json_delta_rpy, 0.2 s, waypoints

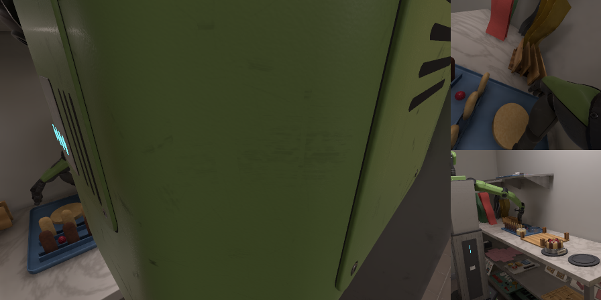R 114 -738 896, 0 -1 -100, 93 -37 0, 96, tips 15 -22 118, 21 115 119, 4 116 120, -13 116 116. Base. Camera 142 102 1323, -62 -68 -39, -74 68 -3

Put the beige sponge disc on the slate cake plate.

{"arm": {"position": {"x": 0.3, "y": -1.7, "z": -23.5}, "rotation": {"roll": 0.5, "pitch": 0.0, "yaw": 0.3}, "thumb": {"thumb_x": 0.0, "thumb_y": 0.5, "thumb_z": -0.2}, "index": {"index_x": 0.0, "index_y": -0.6, "index_z": -0.2}, "middle": {"middle_x": 0.0, "middle_y": -0.3, "middle_z": -0.8}}}
